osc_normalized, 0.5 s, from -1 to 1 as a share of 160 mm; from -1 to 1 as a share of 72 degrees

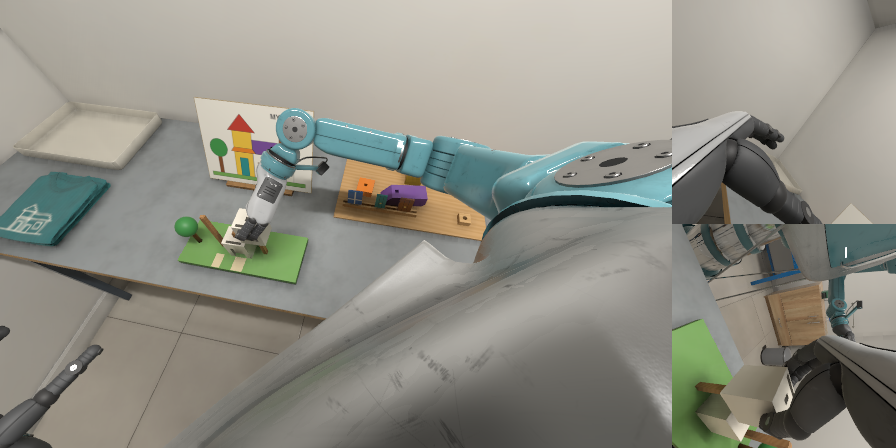R 443 -81 177, 42 39 -82, -68 74 0, 44, tips 14 16 124, 21 75 125, 4 75 126. L 366 232 277, 69 -73 -1, -71 -66 -25, 96, tips 15 12 123, 21 -106 124, 4 -106 125. Base. Head -38 58. Camera 99 -42 642, 42 -33 -85, -62 -79 0

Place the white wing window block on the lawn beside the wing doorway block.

[-0.004, 0.002, -0.408, 0.000, 0.000, 0.000, 0.39, 0.006, 0.000, 0.004, 0.000, 0.000, 0.000, 0.000, 0.000, 0.000, 0.000, 0.000, 0.000, 0.000, 0.000, 0.000, -1.00, 0.000, 0.000, 0.000, 0.000, 0.000, 0.000, 0.000, 0.000, 0.000, 0.000, 0.000, 0.000, 0.000, 0.000]
